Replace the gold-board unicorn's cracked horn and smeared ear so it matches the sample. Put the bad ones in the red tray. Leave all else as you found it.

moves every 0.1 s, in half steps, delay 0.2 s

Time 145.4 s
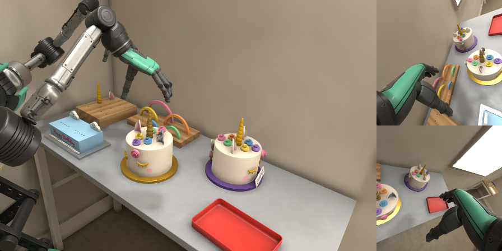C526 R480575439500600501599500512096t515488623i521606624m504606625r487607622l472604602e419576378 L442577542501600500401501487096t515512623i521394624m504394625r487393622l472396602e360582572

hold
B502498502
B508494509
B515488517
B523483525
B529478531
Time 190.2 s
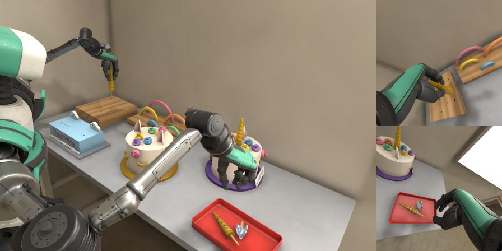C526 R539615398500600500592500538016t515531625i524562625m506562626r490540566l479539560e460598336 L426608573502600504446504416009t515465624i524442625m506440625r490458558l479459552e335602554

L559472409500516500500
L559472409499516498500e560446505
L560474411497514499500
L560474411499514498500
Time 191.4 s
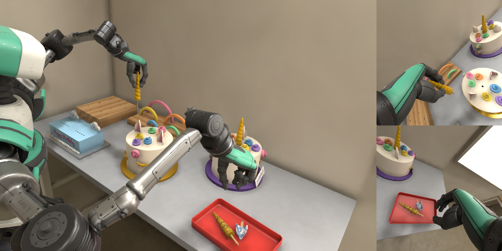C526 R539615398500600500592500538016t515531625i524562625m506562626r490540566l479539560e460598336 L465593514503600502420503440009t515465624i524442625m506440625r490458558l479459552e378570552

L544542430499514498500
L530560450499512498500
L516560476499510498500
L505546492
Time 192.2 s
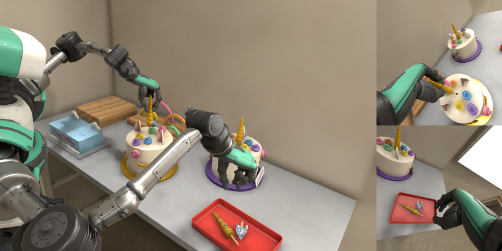C526 R539615398500600500592500538016t515531625i524562625m506562626r490540566l479539560e460598336 L478608496503600502413504452009t515465624i524442625m506440625r490458558l479459552e395569545

hold
hold
hold
L497512499499500498500e493500504
L496524500497500495500
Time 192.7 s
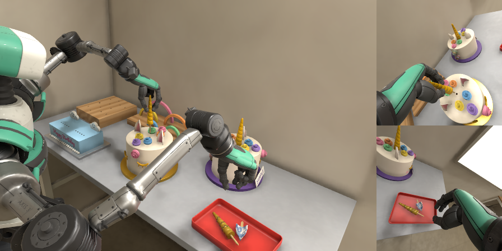C526 R539615398500600500592500538016t515531625i524562625m506562626r490540566l479539560e460598336 L478608496503600502413504452009t515465624i524442625m506440625r490458558l479459552e395569545

L496524500
L498522501
L500522500
L499526498
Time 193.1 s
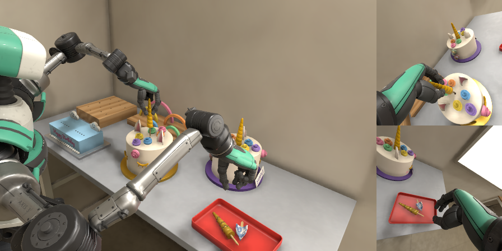C526 R539615398500600500592500538016t515531625i524562625m506562626r490540566l479539560e460598336 L477612496506600500413505452009t515465624i524442625m506440625r490458558l479459552e394571546

L499534498
L500538500
L501532502
L498524501
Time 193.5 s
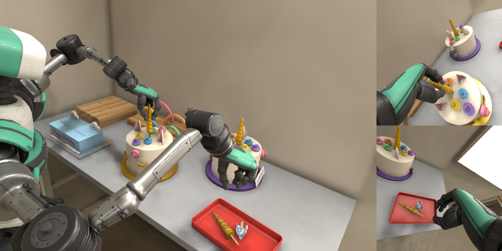C526 R539615398500600500592500538016t515531625i524562625m506562626r490540566l479539560e460598336 L477618495505600500413505452009t515465624i524442625m506441625r490458558l479459552e394573547

hold
hold
L500500500
L500500500
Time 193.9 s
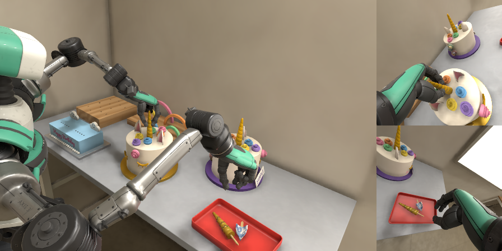C526 R539615398500600500592500538016t515531625i524562625m506562626r490540566l479539560e460598336 L477623496505600500413505452009t515465624i524442625m506441625r490458558l479459552e395575547

Lt501495499i499502499m500502499
L500498500t500498500i500501500m500501500
Lt500501500i500499500m500499500
Lt500501500i500499500m500498500
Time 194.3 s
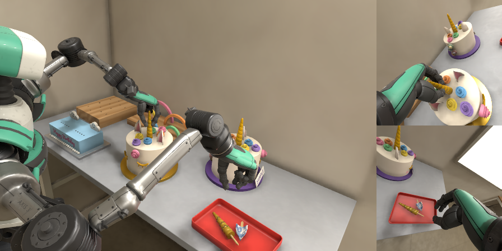C526 R539615398500600500592500538016t515531625i524562625m506562626r490540566l479539560e460598336 L477623496505600500413505452009t515465624i524442625m506441625r490458558l479459552e395575547

Lt500502500i500498500m500498500
Lt500502500i500497500m500497500
Lt500506500i500494500m500495500r500500501l500500501
Lt500511500i500488500m500489500r500501504
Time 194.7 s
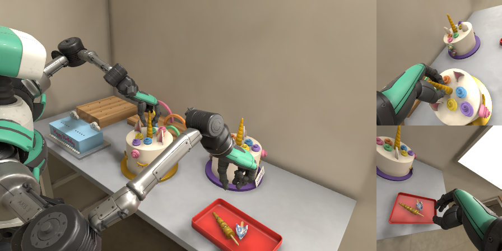C526 R539615398500600500592500538016t515531625i524562625m506562626r490540566l479539560e460598336 L477623496505600500413505452013t515467625i524440625m506439625r490458558l479459552e395575547

L500496500t500516500i500484501m500485501l500502505
L500482500t500518500i500481501m500482501e495484496
L500464500m500487500r500500502l500500503e494480494
L500444500r500500502l500500503
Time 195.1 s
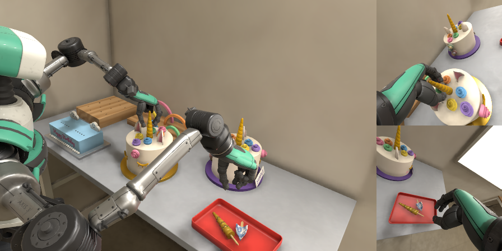C526 R539615398500600500592500538016t515531625i524562625m506562626r490540566l479539560e460598336 L477623496505600500413505452034t515477625i524429625m506428625r490459561l478460554e395575547

L497432499
L492422491r500500502
L483426480r500500502l501500501
L465448456e498466482
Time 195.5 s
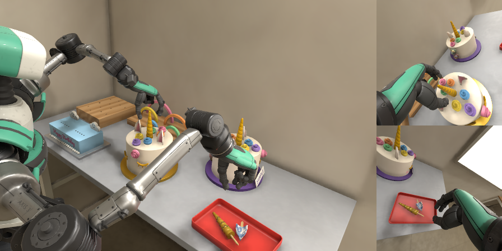C526 R539615398500600500592500538016t515531625i524562625m506562626r490540566l479539560e460598336 L477612496505600500413505452059t514490625i524416626m506415625r490459563l478461558e394571546

L447474434r500500502e502466477
L439488425r500501501e507470477
L443492432e509474476
L457492447
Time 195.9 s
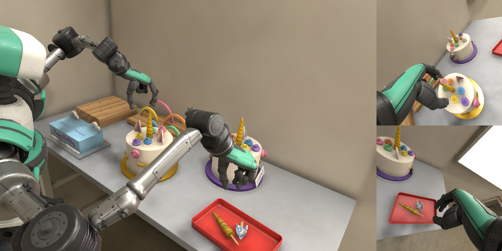C526 R539615398500600500592500538016t515531625i524562625m506562626r490540566l479539560e460598336 L470600487506600500413505452060t514490625i524416626m506415625r490459565l479461559e394564542

L472496466
L487498482
hold
hold
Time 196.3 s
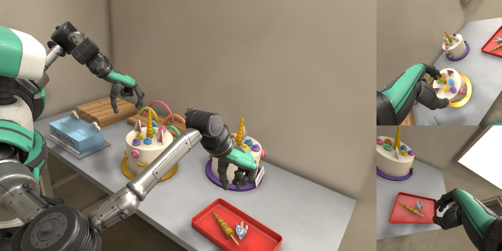C526 R539615398500600500592500538016t515531625i524562625m506562626r490540566l479539560e460599336 L460599475506600501413505452060t514490625i524416626m506415625r490460566l479461559e395559538

hold
hold
hold
hold
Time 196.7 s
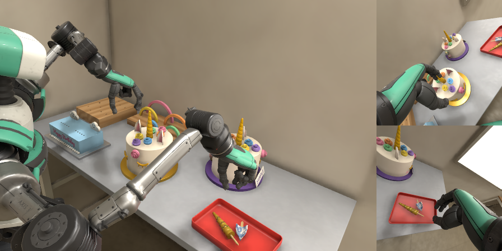C526 R539615398500600500592500538016t515531625i524562625m506562626r490540566l479539560e460599336 L460599474505600500413505452060t514490625i524416626m506415625r490460566l479461559e395559538

hold
hold
hold
hold
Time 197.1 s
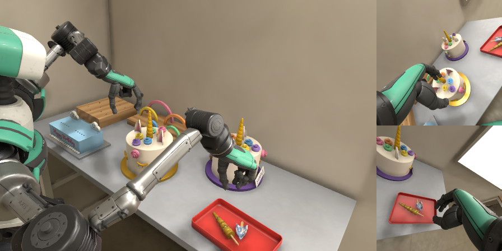C526 R539615398500600500592500538016t515531625i524562625m506562626r490540566l479539560e460599336 L460599474505600500413505452060t514490625i524416626m506415625r490460566l479461559e395559538

done
